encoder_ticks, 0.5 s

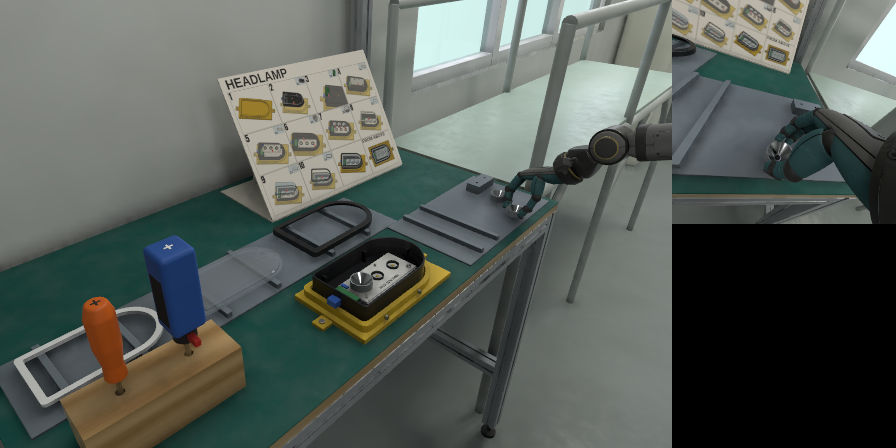R joints 78 56 67 90 -49 28 29, 571 -212 21, 18 37 -91, 90 -43 0, 29, tips 13 18 104, 20 59 105, 5 61 105. Torso joints 420. Base. Camera 234 693 507, 59 -63 -51, -73 -68 1
2935,2691,2810,3076,1493,2364,2379,29,13,18,104,20,59,105,5,61,105,420,0,0,2048

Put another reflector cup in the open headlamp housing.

2903,2573,2854,3111,1519,2396,2488,14,14,33,101,19,52,104,5,52,103,420,0,0,2048
